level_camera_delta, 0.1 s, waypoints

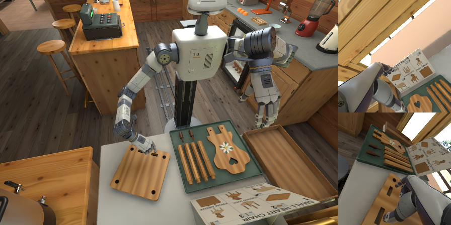R -131 839 445, 0 100 0, 97 0 -26, 55, tips 15 -1 125, 15 95 126, 6 43 74, -10 40 66, -22 39 60. L 276 415 360, 0 100 0, -23 0 97, 96, tips 15 12 123, 21 -106 124, 4 -106 125, -13 -107 122, -28 -104 102. Base. Camera 916, 0 76 65, 100 1 0

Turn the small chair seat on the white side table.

R500524500500500500501t500500500i500500500m500500500r500500500l501500499 L500500500 B499500500
